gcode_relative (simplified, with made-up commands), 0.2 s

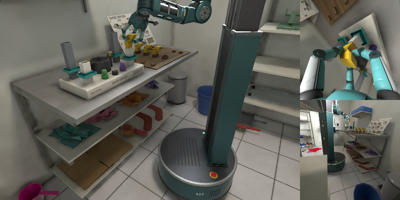R 409 -23 998, 47 -34 -82, 10 94 -33, 30, tips 0 -28 152, 11 7 147, -25 14 153. Base. Camera 208 946 1199, 10 -86 -50, -99 -10 -2

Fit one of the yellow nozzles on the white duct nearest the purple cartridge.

G91 G1 X0.2 Y-0.1 Z-4.4 A0.0 B0.0 C0.0 S14.9
